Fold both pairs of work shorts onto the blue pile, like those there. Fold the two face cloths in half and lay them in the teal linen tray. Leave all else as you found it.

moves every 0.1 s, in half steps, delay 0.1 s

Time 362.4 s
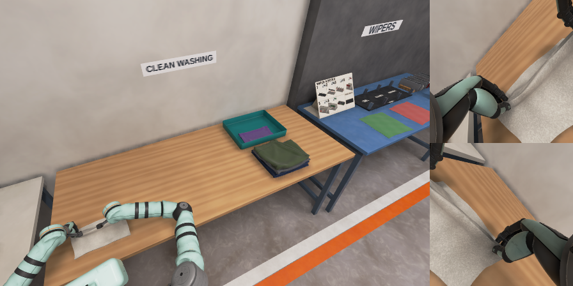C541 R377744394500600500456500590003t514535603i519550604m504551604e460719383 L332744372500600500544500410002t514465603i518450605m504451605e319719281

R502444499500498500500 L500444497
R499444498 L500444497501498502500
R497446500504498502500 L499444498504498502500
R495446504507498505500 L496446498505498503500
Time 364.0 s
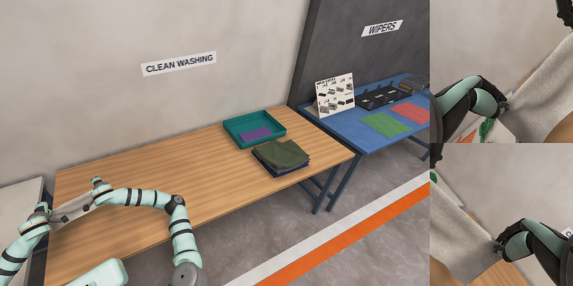C541 R362700405474589536446455572002t513537602i516552605m503551605e453704382 L322700375473589536553545428002t512464603i515449605m504450606e317702280

R502496499
hold
hold
hold
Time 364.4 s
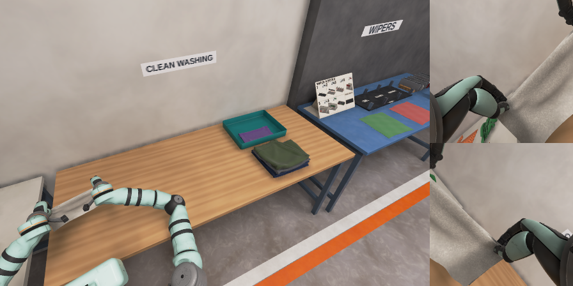C541 R362700405473589536446455571002t512537602i514552605m503551605e453704382 L322700375473589537553545429002t512464603i515449605m504450606e317702280

hold
L500498497
hold
hold
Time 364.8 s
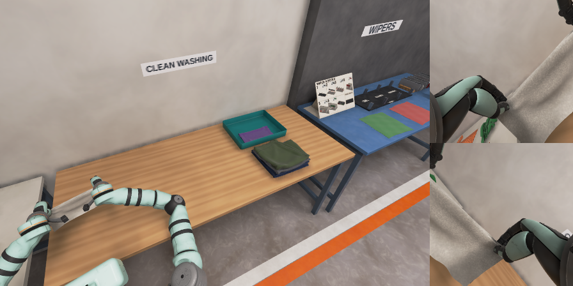C541 R362700405473589536447455571002t512537602i514552605m503551605e453704382 L322700375473589537553545429002t512464603i515449605m504450606e317702280

hold
hold
hold
hold
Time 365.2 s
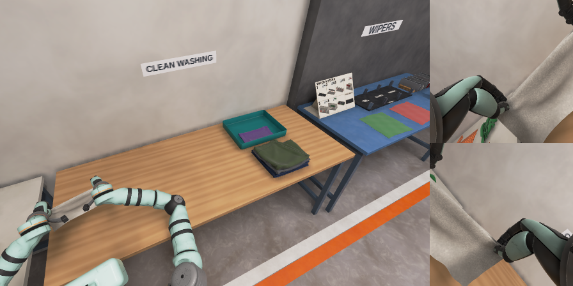C541 R362700405473589536447455571002t512537602i514552605m503551605e453704382 L322700375473589537553545429002t512464603i515449605m504450606e317702280

hold
hold
hold
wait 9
B500498500
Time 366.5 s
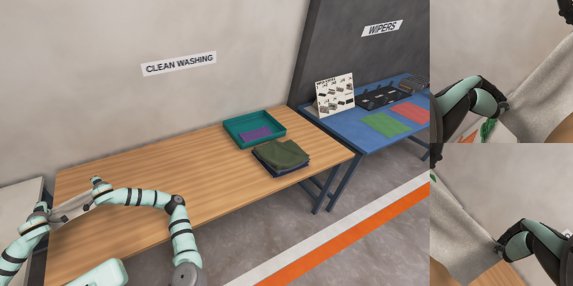C541 R362700405473589536447455571002t512537602i514552605m503551605e453704382 L322700375473589537553545429002t512464603i515449605m504450606e317702280

B500494499
L503496497 B500489499
B501485498
B501480497
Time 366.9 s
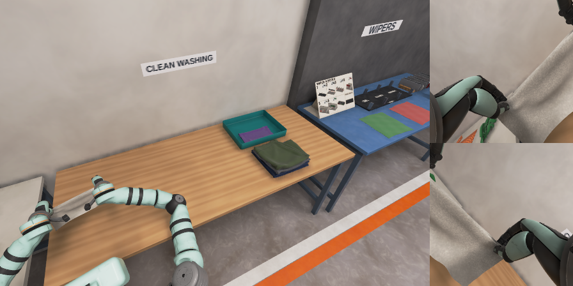C541 R364699407473589537447455571002t512537602i514552605m503551605e456704384 L323700376473589537553545429002t512464603i515449605m504450606e319702282

B501476497
B501471497
B501467496
B501463495
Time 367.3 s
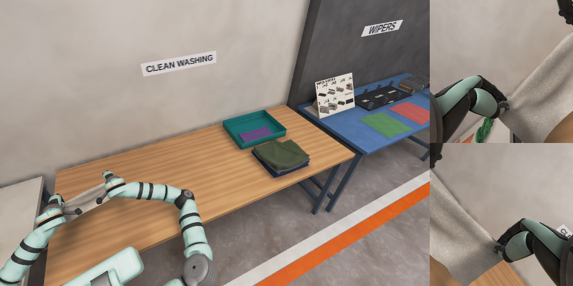C541 R374700414474589537447455572002t512537602i514552605m503551605e465704391 L333700384474589537553545428002t512464603i515449605m504450606e328702290

B501459495
B502455495
B502452494
B501448493
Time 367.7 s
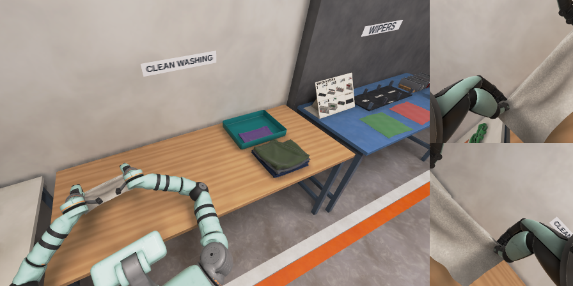C541 R391699426474589537448455573002t512537602i514552605m503551605e481704401 L349700397474589537551545427002t512464603i515449605m504450606e342702303

B501445493
B502442493
B502439493
B502437492
